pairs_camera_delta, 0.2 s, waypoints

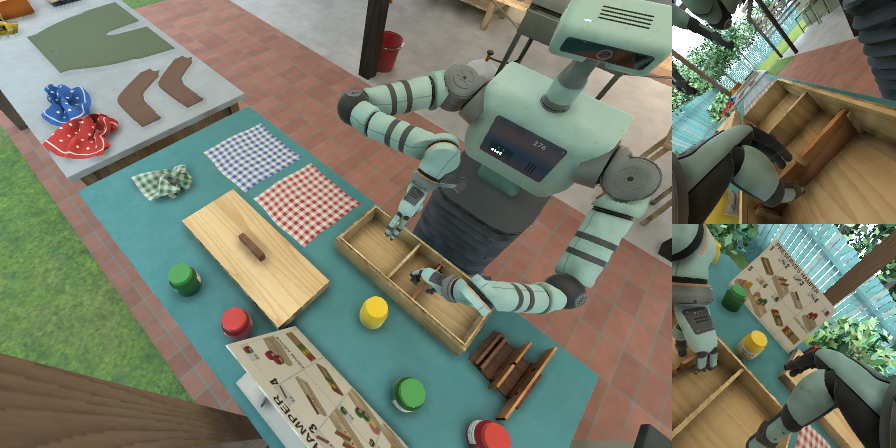R 173 1 815, -7 55 83, -68 59 -44, 81, tips 13 -10 103, 18 89 104, 3 90 105. L 246 174 887, -10 49 86, 69 66 -29, 26, tips 13 -20 104, 18 -59 105, 4 -59 105. Base. Camera 1646, 7 -55 -83

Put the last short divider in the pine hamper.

R: position x=+0 y=+0 z=+0 | L: position x=+1 y=-8 z=-13 index index_x=+0 index_y=+0 index_z=+0 middle middle_x=+0 middle_y=+0 middle_z=+0
